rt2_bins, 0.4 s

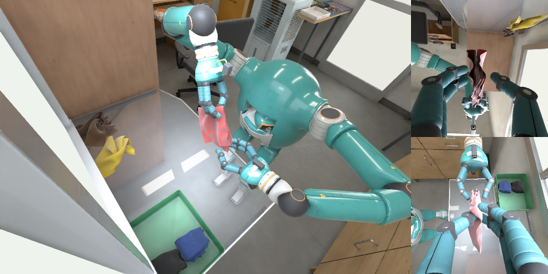R 469 -9 1177, 14 55 -82, 99 -11 10, 0, tips 0 -8 146, 12 5 147, -12 4 148. L 475 64 1080, -8 -98 -17, 100 -8 0, 39, tips 0 29 146, 12 -28 147, -12 -28 147. Base. Camera 814 228 1574, -50 -38 -78, -71 69 12

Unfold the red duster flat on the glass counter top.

0 128 128 128 128 128 128 254 128 128 128 128 128 128 128 128 128 128 128 128 128 128 128 209 128 124 128 128 133 128 128 133 128 128 128 128
